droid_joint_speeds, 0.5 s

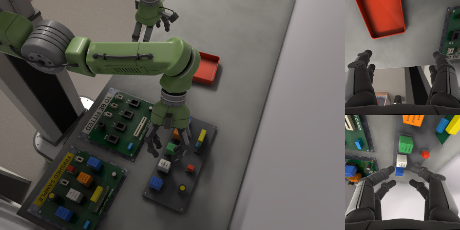R joints -19 35 29 40 106 126 129, 665 -129 113, 17 -45 -88, 95 32 2, 32, tips 18 -24 147, 18 24 147, -18 24 147, -18 -24 147. L joints -3 -40 96 60 114 155 -153, 422 181 127, 0 0 -100, 0 -100 0, 126, tips 18 74 147, 18 -74 147, -18 -74 147, -18 74 147. Torso joints 833. Base. Camera 788 -368 766, -22 45 -87, 87 50 4

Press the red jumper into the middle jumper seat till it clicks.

[0.00, -0.04, 0.04, 0.03, -0.02, 0.03, -0.03, 0.75, 0.000, 0.000, 0.000, 0.000, 0.000, 0.000, 0.000, 0.000, 0.000, 0.000, 0.000, 0.000, -0.01, -0.03, 0.01, 0.03, -0.01, 0.01, 0.00, 0.00, 0.000, 0.000, 0.000, 0.000, 0.000, 0.000, 0.000, 0.000, 0.000, 0.000, 0.000, 0.000, 0.000, 0.164, 0.205, -0.294]
